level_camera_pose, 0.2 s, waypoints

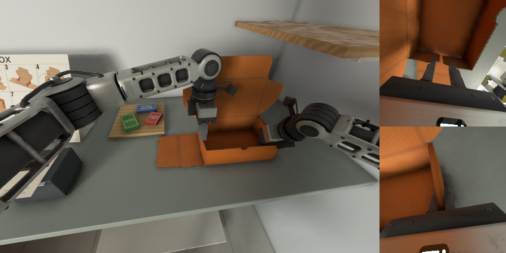R 265 368 373, -5 83 56, 99 -1 11, 9. L 40 317 352, 1 100 -3, 11 -4 -99, 32. Base. Head 6 40. Camera 393, 0 64 77, 100 0 0
R566592343495583556599499511009 L510579338501600497511496401032 B500500500 E500500

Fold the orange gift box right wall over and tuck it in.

R566593343494584554599500511000 L505575338500600499518499402036
